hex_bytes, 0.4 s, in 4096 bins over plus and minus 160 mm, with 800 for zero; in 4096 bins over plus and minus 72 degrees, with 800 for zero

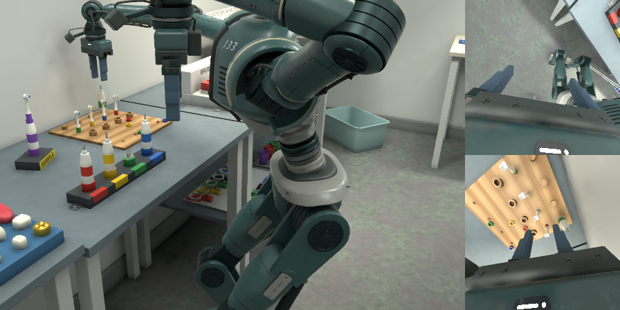R -437 419 1594, 0 100 0, -75 1 66, 41. L -92 243 767, 0 100 0, -8 0 100, 110. Base. Camera 1381, 1 40 92, 100 -1 0

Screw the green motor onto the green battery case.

632A8092080680069DA13800800800800800800000800800800
